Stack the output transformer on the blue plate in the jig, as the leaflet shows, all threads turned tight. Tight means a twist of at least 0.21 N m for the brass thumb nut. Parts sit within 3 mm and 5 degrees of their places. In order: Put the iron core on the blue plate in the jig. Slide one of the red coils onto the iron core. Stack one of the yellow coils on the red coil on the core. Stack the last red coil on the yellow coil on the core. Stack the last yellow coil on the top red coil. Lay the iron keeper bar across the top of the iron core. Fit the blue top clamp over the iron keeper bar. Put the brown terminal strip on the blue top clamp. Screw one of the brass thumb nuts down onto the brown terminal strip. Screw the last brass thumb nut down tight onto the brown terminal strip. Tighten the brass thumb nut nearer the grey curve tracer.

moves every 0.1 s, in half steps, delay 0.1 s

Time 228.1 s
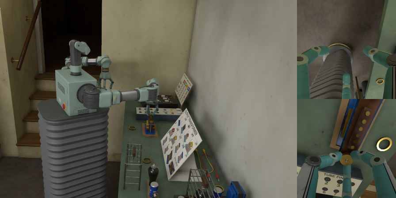C521 R520705697500600500402500521021t500482646i518507646m487511646e512638627 L423683761500600500584500554081t500548646i542475646m458476647e353634763

R499496496500544500500i470488481m524481481
R498494494500544500500
R498494494500544500500i468491481m522478482
R496494495501536502500
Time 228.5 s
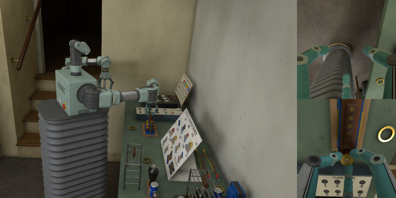C521 R520705697500600499410501544021t500482646i519504645m489513645e512639627 L423683761500600500584500554081t500548646i542475646m458476647e353634763

Ri467493481m520475482
R497494497502510499500i468495481m520473480
hold
Ri470497482m521471479
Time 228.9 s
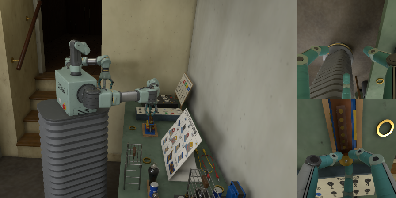C521 R520705697500600500415500553020t500482646i517503645m488514646e513640627 L423683761500600500584499554081t500548646i542475646m458476647e353634762

hold
R499496498500502500500i469499482m520470479
R499496498500510500500t501523487m520469478
R500496500500520500500t501523487i469500482m519468478
R500494500500528500500
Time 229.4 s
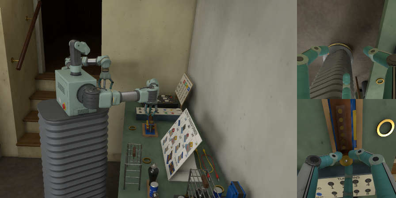C521 R520705697500600500416500555020t500482646i517503645m487514646e512640627 L423683761500600500584499554081t500548646i542475646m458476647e353634762

R500494500500530500500t501523487i468501483m519467478
R500496500500532500500t501523487i468502483m518467478
R500496500500530500500
R502496499500524500500t501523487i468503483m518466477
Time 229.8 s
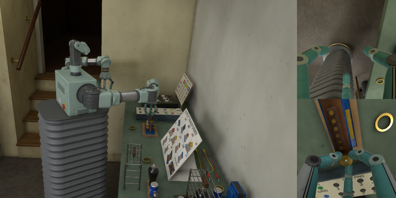C521 R520705697500600499425500566020t500481646i516504645m487513646e512640627 L423683761500600500584499554081t500548646i542475646m458476647e353634763

hold
R502496499
Rt501523487i469503483
R502496499502502499500
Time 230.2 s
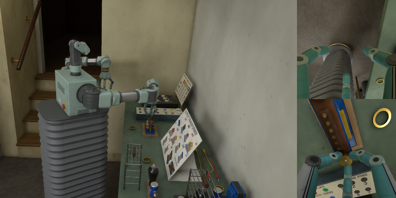C521 R520705697500600499431500573021t500480646i509514644m485511646e512641627 L423683761500600500584499554081t500548646i542475646m458476647e353634763

Rt501525486i493488494m519469478
Rt500518490i503483499m521502491
Ri504486501
Rt500519490i499489498m522502490
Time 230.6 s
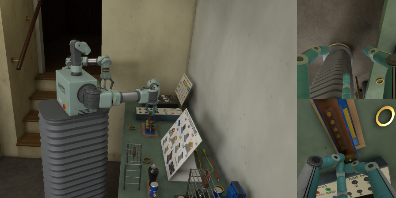C521 R522705697501600500432501574007t500488643i492505633m491491638e513641626 L424683761500600500584500554081t500548646i542475646m458476647e353634763

Rt500487503i526513512m485516508
Rt500484503i528514512m482518508
Ri528513511m483517507
Rt500493500i527511509m491516503
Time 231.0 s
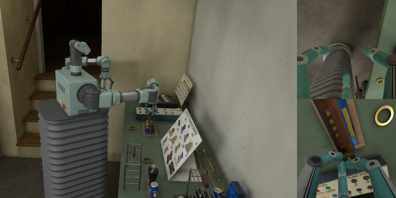C521 R521703698501600500432500574020t500476647i503509639m480504645e512640627 L423683761501600500584499554081t500548646i542475646m458476647e353634762

Rt500499499i527510508m498508501
Ri528509508m501504500
Ri528509508
Ri528508508
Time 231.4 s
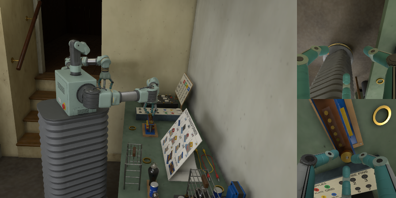C521 R521703698501600501432500574033t500473646i515513642m476514647e512640627 L423683761500600500584499554081t500548646i542475646m458476647e353634763

R495506494i517504505
R499490496i494496499
R499482496i487495498
R499476496i488496498
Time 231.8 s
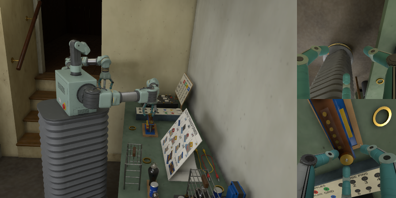C521 R520704697500600500432500573045t500473646i533517648m476513647e512640627 L423683761500600500584500554081t500548646i542475646m458476647e353634763

R500478497
R500484497
hold
R497496497
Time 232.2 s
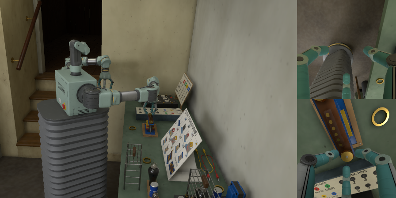C521 R520701697500600500432500573039t500473646i524514647m476513647e513638627 L423683761500600500584499554081t500548646i542475646m458476647e353634763

hold
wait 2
R499498496500464500500
R499498496501428502500
R499498496501398502500e497494505 Le506498501
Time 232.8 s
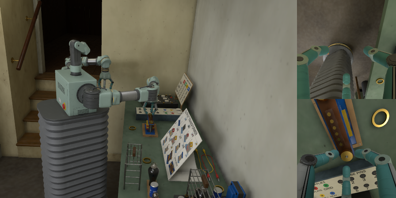C521 R520701697500600500422500562039t500473646i524514647m476513647e513638627 L423683761500600500584499554081t500548646i542475646m458476647e353634763

R499498496501394502500
R497504497500422500500
R497512497
R497516497
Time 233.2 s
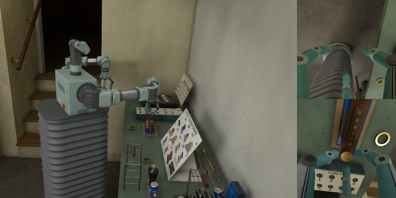C521 R520702697500600500402500518039t500473646i524514647m476513647e512637627 L423683761500600500584500554081t500548646i542475646m458476647e353633763

R497516497t500504500i496497500m504498500
R497512497i495497500
Rt500504500i495497500m504498500
R499500496t500504500i495497499m504498500
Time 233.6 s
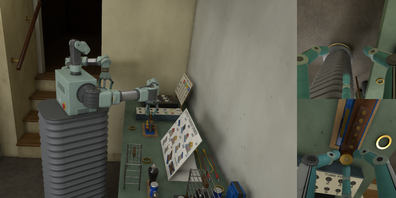C521 R520704697500600500402500517031t500477646i520511647m480512647e512639627 L423683761500600500584499554081t500548646i542475646m458476647e353633763

Rt500504500i495497499m504498500
Rt500499500i495497500m504498500
Rt500499500i499500500m505497500
Rt500506498i493496497m507496497
Rt500516493i482490489m518490489
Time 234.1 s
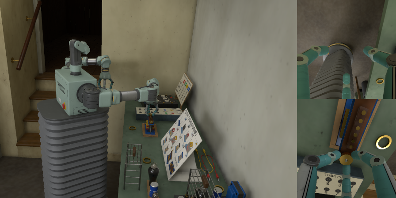C521 R520704697500600500402500517025t500478647i517510647m483510647e512639627 L423683761500600500584499554081t500548646i542475646m458476647e353633763

Rt500519492i478487486m522488486
R499498496500504500500t500517492
R499496496500522500500m520488487
R499496496500542500500
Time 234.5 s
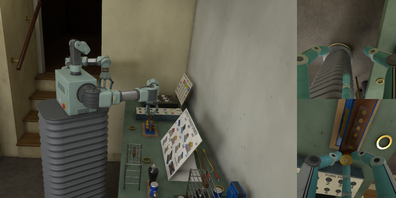C521 R520705697500600500402500520022t500481646i516510646m484509646e512639627 L423683761500600500584499554081t500548646i542475646m458476647e353633763

R499496496500552500500
R499496496500552500500i479489487
R499496496502546499500
R499496496502544499500t500518491i474490485m520484486
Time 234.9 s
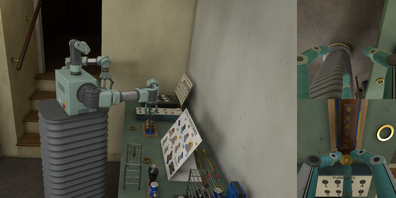C521 R520705697500600500412500547021t500481646i518506646m486512646e512640627 L423683761500600500584499554081t500548646i542475646m458476647e353633763

R499496496500544500500t500521489i471490482m522481483
R497496497500542500500t500523488i468490480m523478481
R497496497500530500500i468491480
Ri467492480m522475480
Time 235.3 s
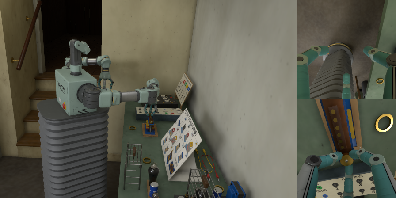C521 R520705697500600499424500565021t500482646i517504645m488514645e512641627 L423683761500600500584499554081t500548646i542475646m458476647e353633763

Rt500522487i469495481m521474481
hold
Ri469496481m520472480
Ri468497481
Rt500512495i483496492m513486492
Rt500500501i500499500m501500500
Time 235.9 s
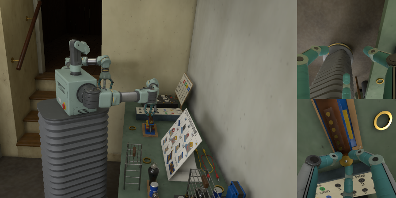C521 R520705697500600500427500568020t500482645i516504645m487514646e512641627 L423683761500600500584499554081t500548646i542475646m458476647e353633763

Rt500498500i501501500m499501500
Rt500498500i502502500m498501500
Rt500497499i502503499m497501500
Rm497501500
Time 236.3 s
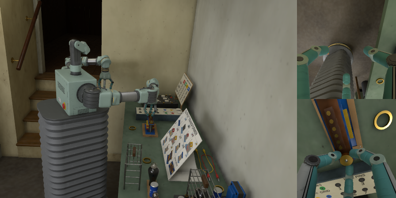C521 R520705697500600500427500568026t500479646i520505646m486516646e512641627 L423683761500600500584499554081t500548646i542475646m458476647e353633763

hold
hold
R499498496501474502500
R499498496501428502500i501502501m498499500
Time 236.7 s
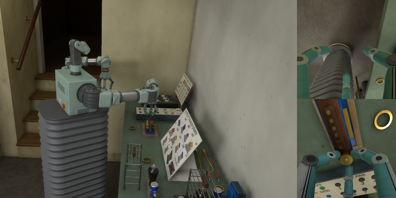C521 R520704697500600500425500566030t500477646i521506645m483517646e512641627 L423683761500600500584499554081t500548646i542475646m458476647e353633763

R499498496500410500500t500503501i496503502m500492501
R500496497500430500500
Rt500503501i495501501
Rt500505500i495498500m505496500
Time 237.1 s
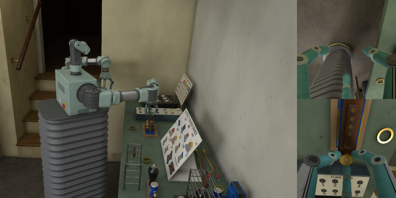C521 R520704697500600500405500531026t500479647i518510647m482510647e512639627 L423683761500600500584499554081t500548646i542475646m458476647e353633763

Rt500502499i497499499m502498499
Rt500510495i486492492m513492492
Rt500519490i476486484m524486484
hold
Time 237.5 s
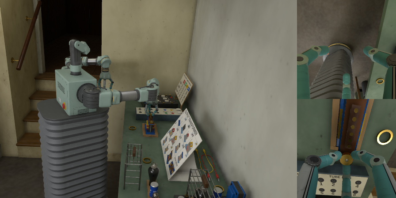C521 R520705697499600500405499531022t500481646i517509647m484509646e512639627 L423683761500600500584499554081t500548646i542475646m458476647e353633763

R499496496502512499500t500517492i478488487m521488487
R499496496502534499500t500519490i476486484m524487484
R497496497500550500500t500521489i473484482m527485482
R497496497500554500500t500516492i478488487m521488487
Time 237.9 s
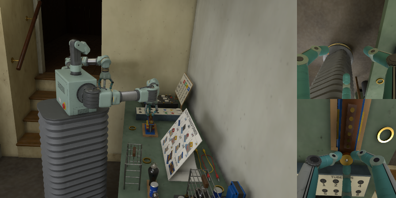C521 R520705697500600500410500544021t500481646i517507646m486510646e513640627 L423683761500600500584499554081t500548646i542475646m458476647e353633763

R497496497500550500500t500517491i476489485m521485486
R498496494500546500500t500520490i472489483m522483485
R496496495500544500500t500522488i468489480m523480482
R496496495500542500500t500523487i467490479m523478480
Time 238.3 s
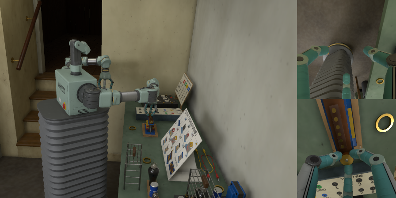C521 R520705697500600500425500566021t500481646i519505646m488513646e512640627 L423683761500600500584500554081t500548646i542475646m458476647e353633763

R496496495500536500500m523477480
Ri466491478
R497496497i466492479m522475480
Ri468494481m523474480
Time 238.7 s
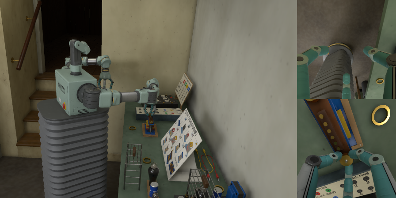C521 R520705697500600500436500577020t500481646i517504645m487514646e512641627 L423683761500600500584499554081t500548646i542475646m458476647e353633762

hold
Ri468495481m522473479
R500496497500502500500
R500496497500510500500i467496481m522472479
R500496497500520500500
Ri467497481m521470479
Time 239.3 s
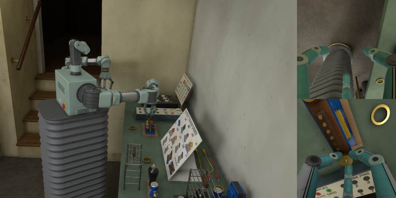C521 R520705697500600500438500579020t500481646i517504645m487513646e512641627 L423683761500600500584499554081t500548646i542475646m458476647e353633763

R502496499502512499500
Rt501523487i467499481m521469478
R502496499
R502496499500502500500
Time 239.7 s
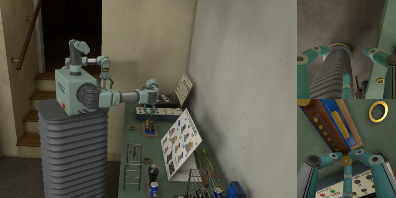C521 R519705697500600500443500583020t500481646i516504645m486512646e512642626 L423683761500600500584499554081t500548646i542475646m458476647e353633763

hold
Rt501523487i468499482m522469478
hold
Rt500512494i483498492m512482491
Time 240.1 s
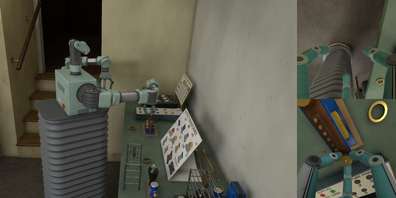C521 R519705697500600500444500583020t500481646i515506645m485512646e512642627 L423683761500600500584499554081t500548646i542475646m458476647e353633763

Rt500501500i500499500m501500500
Rt500499500i501500500m499501500
Rt500498500i502502500m498501500
Rt500497499i501503499m496501499
Rt500496500i501503500m496501500
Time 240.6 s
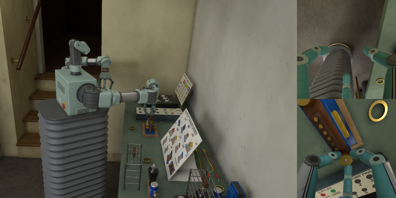C521 R520705697500600500444500583026t500479646i519506646m484514647e512642627 L423683761500600500584499554081t500548646i542475646m458476647e353633763

Rt500496500i501502499
hold
R499496496500474500500
R499496496500426500500t500498500e497496505
